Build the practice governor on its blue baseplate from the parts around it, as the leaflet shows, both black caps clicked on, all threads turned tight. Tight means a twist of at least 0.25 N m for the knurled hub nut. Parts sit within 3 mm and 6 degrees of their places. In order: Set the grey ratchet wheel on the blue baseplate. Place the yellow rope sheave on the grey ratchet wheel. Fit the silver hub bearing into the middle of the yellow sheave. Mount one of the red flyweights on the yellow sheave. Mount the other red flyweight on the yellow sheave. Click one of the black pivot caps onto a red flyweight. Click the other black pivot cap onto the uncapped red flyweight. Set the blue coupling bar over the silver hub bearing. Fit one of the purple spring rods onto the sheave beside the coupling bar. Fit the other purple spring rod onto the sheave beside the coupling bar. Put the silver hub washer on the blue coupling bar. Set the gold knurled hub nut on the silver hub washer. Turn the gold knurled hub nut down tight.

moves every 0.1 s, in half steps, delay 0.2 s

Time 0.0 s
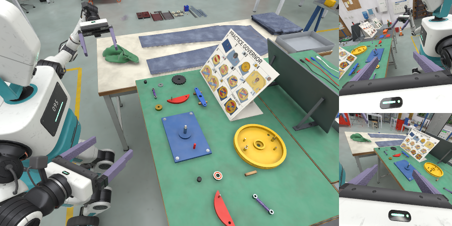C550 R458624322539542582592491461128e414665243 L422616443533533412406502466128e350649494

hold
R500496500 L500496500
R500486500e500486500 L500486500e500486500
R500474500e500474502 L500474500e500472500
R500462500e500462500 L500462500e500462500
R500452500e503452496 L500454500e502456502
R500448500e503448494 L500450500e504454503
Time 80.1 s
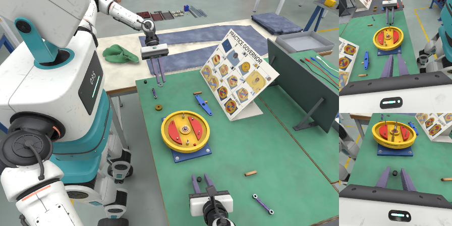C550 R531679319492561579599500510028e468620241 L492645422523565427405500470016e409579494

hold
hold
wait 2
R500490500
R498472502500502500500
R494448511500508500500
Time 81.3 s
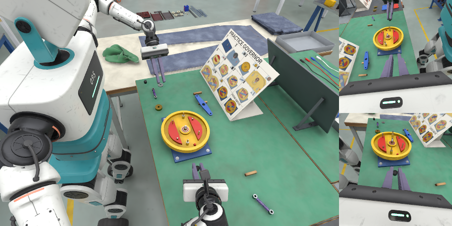C550 R527662329502561579600500497017e463613234 L492645422523565427405500470016e409579494

R453480588502518500500
R453492590500520502500
R456504582500520502500
R465514569502520500500
R477516545502518500500
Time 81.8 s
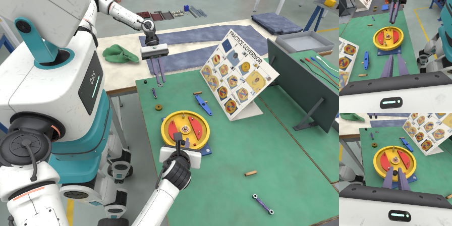C550 R514658353517562577598500479017e465613236 L492645422523565427405500470016e409579494

R491514521502514500500e507512509
R499512506
R500510500
hold
hold
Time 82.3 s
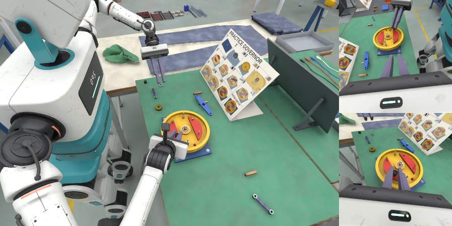C550 R511662359524560576595500469017e467616238 L492645422523565427405500470016e409579494

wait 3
R502502498498500500500
R504504499498502500500
R504506501498502500500
R502508500
R500510498
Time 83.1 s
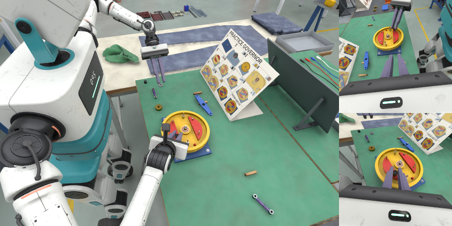C550 R512663359525561575595500468017e467617239 L492645422523565427405500470016e409579494

R498510498
R500510500
R500510500
R500510500
R500510500
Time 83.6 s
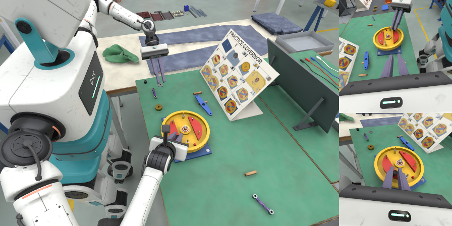C550 R511665359525561575595500468017e467618239 L492645422523565427405500470016e409579494

R500510498
R500514498
R500516498
R500518498
R500520498
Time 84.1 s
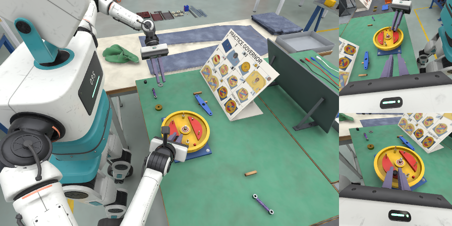C550 R511666359526560576595499468017e466618239 L492645422523565427405500470016e409579494

R502502500500500500500
R502502500498500502500
hold
hold
hold
